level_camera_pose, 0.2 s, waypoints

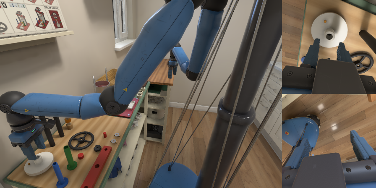R 261 415 1128, 0 100 0, 53 0 85, 94. L -407 465 398, -1 100 0, 8 0 100, 42. Base. Camera 557, 0 47 88, 100 -1 0
R565604532500600500553500585094 L398616349499600500508500600042 B500500500

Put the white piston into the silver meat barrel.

L396617349500600500498500600042
